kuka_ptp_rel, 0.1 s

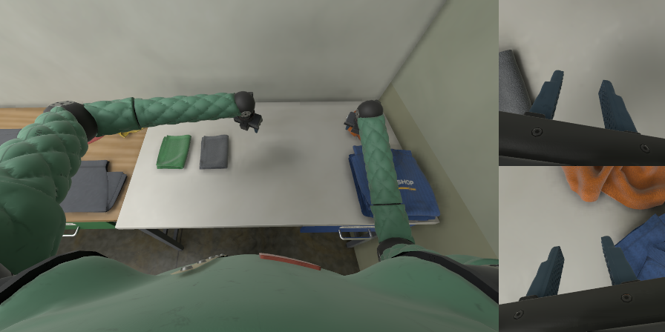R joints 12 24 0 99 10 -87 31, 777 -495 953, 39 -22 -89, -50 -87 0, 46. L joints 65 31 -90 102 49 -69 52, 756 -9 986, 31 -15 -94, -42 -91 0, 44. Torso joints 930. Base. Head 0 58. Camera 133 -2 1674, 52 0 -85, 0 -100 0

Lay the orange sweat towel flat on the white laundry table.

R: PTP_REL {A1 1.64, A2 -0.49, A3 0.24, A4 -2.58, A5 -0.49, A6 -1.01, A7 1.17}
R: GRIP(48.1)
